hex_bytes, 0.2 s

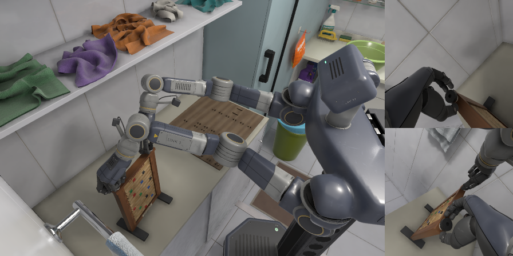R -162 713 623, 0 100 0, -32 0 -95, 34, tips 14 22 125, 24 71 125, 6 71 125, -10 41 65, -21 39 58. L -254 713 456, 0 100 0, 78 0 63, 34, tips 15 -22 124, 24 -71 126, 6 -71 126, -10 -40 63, -22 -40 58. Base. Camera 1852, 0 70 71, 100 0 0

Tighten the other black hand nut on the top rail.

8037F78007FD7F87FAA4E8008008008008008008008008008027FD80E8017FF80C7FD8057FC800800800A7780080080080080080080080080080080080E800800800800800800
